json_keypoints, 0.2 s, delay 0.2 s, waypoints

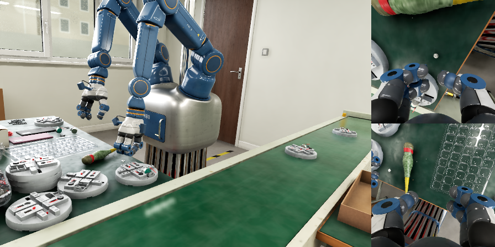R 463 -15 132, 27 26 -93, 31 -93 -18, 50, tips 0 -37 116, 15 36 117, -15 36 117. L 450 218 47, 19 7 -98, -92 -34 -20, 13, tips 0 18 108, 15 -17 109, -15 -17 109. Camera 929 907 360, -71 -66 -24, -69 72 8
{"right": {"points": [430.7, -46.9, 243.6, 451.5, 17.6, 138.5, 473.7, -47.9, 126.1], "thumb": [0.0, -37.1, 116.2], "index": [15.3, 35.8, 116.9], "middle": [-15.3, 35.8, 116.9]}, "left": {"points": [427.3, 209.6, 164.8, 435.2, 212.4, 44.0, 465.3, 223.4, 50.6], "thumb": [0.0, 18.4, 108.1], "index": [15.2, -16.8, 108.9], "middle": [-15.2, -17.0, 108.9]}}

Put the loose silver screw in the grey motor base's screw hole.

{"right": {"points": [430.4, -46.6, 243.0, 451.2, 18.2, 138.0, 473.5, -47.8, 125.5], "thumb": [0.0, -37.0, 116.3], "index": [15.3, 36.2, 117.0], "middle": [-15.3, 36.2, 117.0]}, "left": {"points": [433.1, 196.7, 147.0, 441.0, 199.5, 26.2, 471.2, 210.5, 32.9], "thumb": [0.0, 18.3, 108.1], "index": [15.2, -17.1, 109.1], "middle": [-15.2, -17.3, 109.1]}}
